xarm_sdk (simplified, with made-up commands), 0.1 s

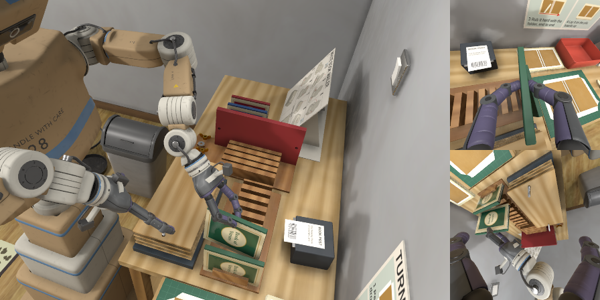R 399 -76 290, 29 56 -78, -88 47 1, 126, tips 0 -96 130, 0 96 132. L 588 3 211, 72 -28 -64, -18 -96 21, 6, tips 0 10 144, 0 -13 146. Base. Camera 680 -473 914, -19 69 -69, 94 32 6
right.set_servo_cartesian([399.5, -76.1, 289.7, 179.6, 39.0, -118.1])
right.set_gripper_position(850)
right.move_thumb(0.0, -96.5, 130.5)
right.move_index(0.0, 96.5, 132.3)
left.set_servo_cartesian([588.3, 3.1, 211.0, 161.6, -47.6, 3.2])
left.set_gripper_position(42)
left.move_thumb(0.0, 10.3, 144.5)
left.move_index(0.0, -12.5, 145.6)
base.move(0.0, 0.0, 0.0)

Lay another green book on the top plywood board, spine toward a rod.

right.set_servo_cartesian([399.3, -74.0, 289.3, 179.6, 38.9, -118.1])
right.move_thumb(0.0, -96.6, 130.4)
right.move_index(0.0, 96.4, 132.3)
left.set_servo_cartesian([566.5, 15.4, 248.7, 154.0, -45.5, 5.3])
left.set_gripper_position(0)
left.move_thumb(0.0, -16.5, 128.0)
left.move_index(0.0, 27.2, 119.1)
